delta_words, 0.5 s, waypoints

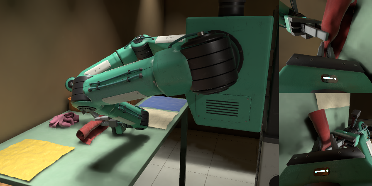R -175 438 1202, 66 71 -26, 66 -71 -26, 31. L -191 439 1164, -92 17 36, 16 99 -5, 10. Base. Camera 489, 0 26 97, 100 1 0

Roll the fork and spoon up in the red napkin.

R left 1 up 1 close 6 L right 0 close 2 B500500500
